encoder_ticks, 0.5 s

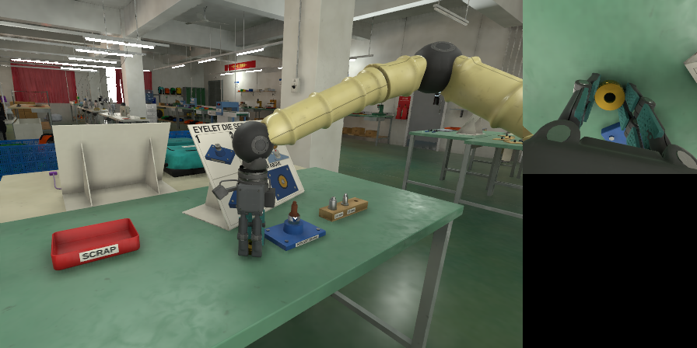R joints 121 22 54 95 -61 -68 -151, 767 -27 19, -1 0 -100, 48 -88 0, 40. Torso joints 455. Base. Camera 417 430 334, 56 -78 -26, -81 -59 3
3428,2299,2662,3132,1357,1280,329,40,455,0,0,2048

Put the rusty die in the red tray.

3427,2299,2662,3131,1357,1280,328,63,455,0,0,2048
